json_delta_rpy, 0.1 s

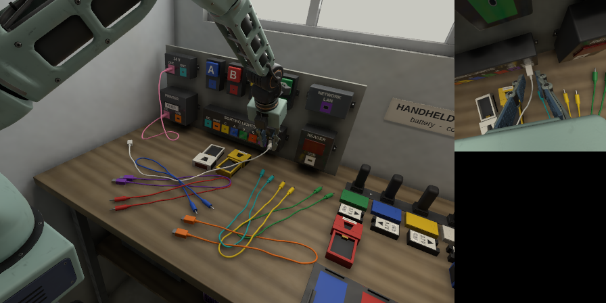R 721 -132 895, 47 2 -88, 4 -100 0, 27. Base. Camera -10 -394 1307, 75 42 -52, 53 -84 8

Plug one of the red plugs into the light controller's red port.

{"arm": {"position": {"x": -13.7, "y": 6.2, "z": 1.8}, "rotation": {"roll": -0.5, "pitch": 2.5, "yaw": 3.5}}}
